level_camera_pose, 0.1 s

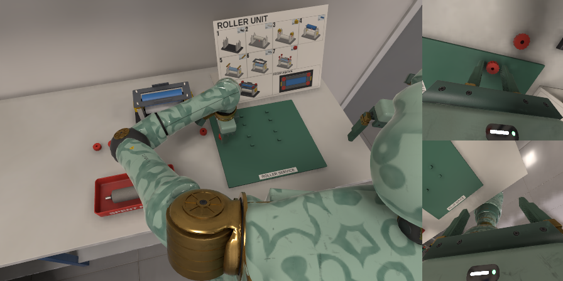R 426 517 325, 0 100 0, 99 0 -16, 110. L 44 699 454, 0 100 -1, -22 1 97, 37. Base. Camera 1584, 0 85 53, 100 0 0
R607629331500600500599500484110 L511675364500600499478501597037 B500500500

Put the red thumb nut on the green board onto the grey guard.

L511675364500600499478501597000
